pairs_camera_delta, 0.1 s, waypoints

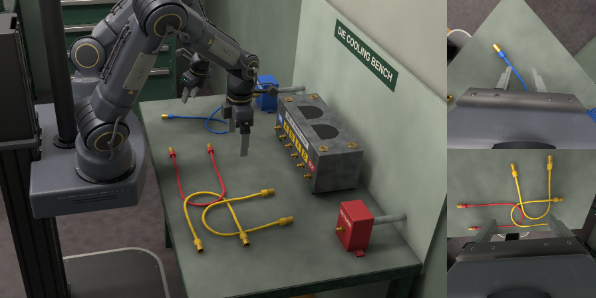R 38 -25 1495, -3 83 56, 25 55 -80, 110. L -124 -187 1982, -30 66 69, 60 -44 67, 40. Base. Camera 1034, 3 -83 -56

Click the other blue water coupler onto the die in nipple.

R: position x=+0 y=+0 z=+0 rotation rx=+0.0 ry=+0.0 rz=+0.0 | L: position x=-46 y=+14 z=-9 rotation rx=+0.5 ry=-22.5 rz=-15.0 | base forward=+0 left=+0 turn_left=+0.0
